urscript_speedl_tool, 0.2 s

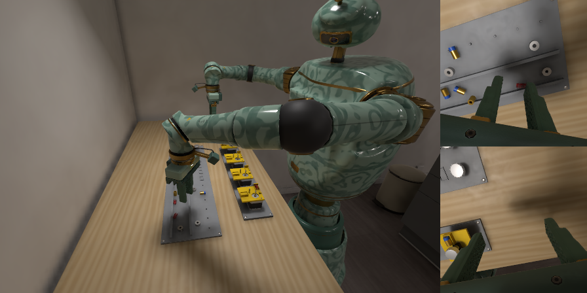R -33 348 1003, 1 100 0, -17 0 99, 78. L -95 411 474, 1 100 0, -35 1 -94, 29. Base. Camera 495, 1 47 88, 100 -1 0

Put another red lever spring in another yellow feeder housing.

speedl(in_tool([0.000, 0.000, 0.000, 0.00, 0.00, 0.00]), a=5) # right
rq_move(74) # right
speedl(in_tool([-0.101, 0.075, 0.111, 0.00, 0.01, -0.57]), a=5) # left
rq_move(188) # left
set_base([0.000, 0.000, 0.00])
